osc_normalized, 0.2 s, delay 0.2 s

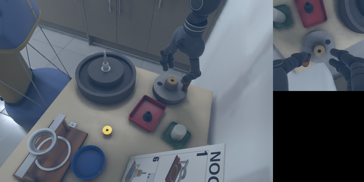R 869 -435 119, -1 0 -100, -57 82 0, 60, tips 0 -42 177, 15 41 178, -15 41 178. Camera 678 -870 577, 7 60 -80, 100 -2 8

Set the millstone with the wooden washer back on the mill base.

[0.001, 0.001, -0.133, 0.000, 0.000, 0.000, 0.22, 0.000, 0.013, 0.000, 0.000, -0.013, 0.000, 0.000, -0.010, 0.000]
